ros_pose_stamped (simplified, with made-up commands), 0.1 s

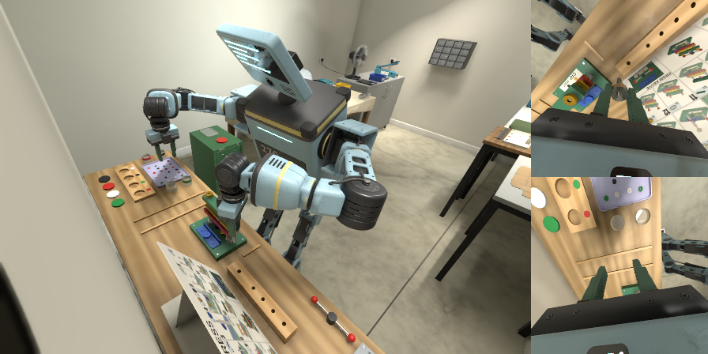R 414 -342 222, -1 -1 -100, -99 11 1, 46. L 470 138 205, 1 1 -100, 88 47 1, 27. Base. Camera 804 539 761, -62 -54 -58, -68 73 5
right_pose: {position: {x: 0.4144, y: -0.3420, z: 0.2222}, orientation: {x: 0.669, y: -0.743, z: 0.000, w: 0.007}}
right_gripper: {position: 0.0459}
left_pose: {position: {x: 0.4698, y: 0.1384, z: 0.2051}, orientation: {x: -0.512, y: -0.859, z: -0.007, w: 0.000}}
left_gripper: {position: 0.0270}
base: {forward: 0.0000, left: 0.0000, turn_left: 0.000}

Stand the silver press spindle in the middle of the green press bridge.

right_pose: {position: {x: 0.4141, y: -0.3422, z: 0.2210}, orientation: {x: 0.669, y: -0.743, z: -0.001, w: 0.007}}
left_pose: {position: {x: 0.4556, y: 0.1018, z: 0.2281}, orientation: {x: -0.335, y: -0.942, z: -0.002, w: 0.000}}
left_gripper: {position: 0.0211}
base: {forward: -0.0001, left: 0.0000, turn_left: 0.000}
